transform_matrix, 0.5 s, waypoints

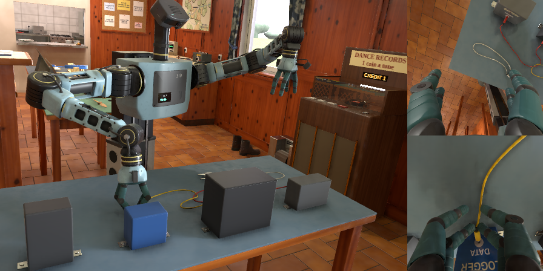R 373 -415 41, 18 -9 -98, 51 86 2, 19, tips 19 -18 131, 19 17 131, -19 11 130, -19 -7 129. L 487 277 359, 0 0 -100, 0 -100 0, 112, tips 19 66 131, 19 -66 131, -19 -66 131, -19 66 131. Base. Camera 1073 -1051 571, -56 77 -29, 79 61 9
right matrix: -0.838 0.514 0.185 0.373 0.507 0.858 -0.085 -0.415 -0.202 0.022 -0.979 0.041; gripper: 0.019; thumb: 0.019 -0.018 0.131; index: 0.019 0.017 0.131; middle: -0.019 0.011 0.130; ring: -0.019 -0.007 0.129
left matrix: 1.000 0.000 -0.002 0.487 0.000 -1.000 0.000 0.277 -0.002 0.000 -1.000 0.359; gripper: 0.112; thumb: 0.019 0.066 0.131; index: 0.019 -0.066 0.131; middle: -0.019 -0.066 0.131; ring: -0.019 0.066 0.131
base: 0.000 0.000 0.000

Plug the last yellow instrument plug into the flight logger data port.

right matrix: -0.838 0.514 0.185 0.378 0.507 0.857 -0.086 -0.417 -0.202 0.022 -0.979 0.041; middle: -0.019 -0.003 0.124; ring: -0.019 0.005 0.123
left matrix: 1.000 0.000 -0.003 0.487 0.000 -1.000 0.001 0.277 -0.003 -0.001 -1.000 0.359
